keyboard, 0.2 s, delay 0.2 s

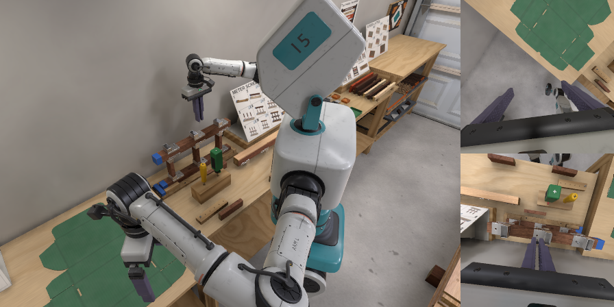R -147 708 1099, 0 100 0, -72 0 -69, 8. L -184 637 339, 0 100 0, -2 0 100, 128. Base. Camera 1020, 0 64 77, 100 1 0

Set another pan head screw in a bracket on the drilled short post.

R> f3 w1 x8
